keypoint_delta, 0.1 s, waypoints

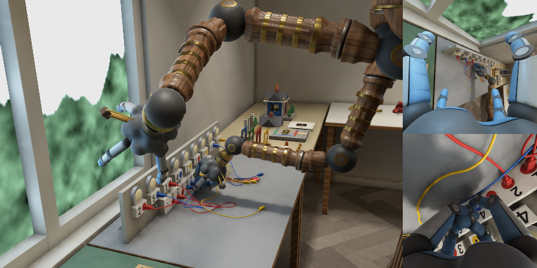R -44 713 1541, -59 77 24, -72 -64 28, 0, tips 0 17 154, 11 -1 174, 0 -24 110, -10 1 174. L -170 309 955, -33 51 79, -47 -82 33, 195, tips 0 110 179, 110 0 179, 0 -110 179, -110 0 179. Base. Camera 747, -1 29 96, 100 3 0

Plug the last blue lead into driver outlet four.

R500500500499499501499499502t500505493i483502488m500497504r517499489 L500500500501500501500500500
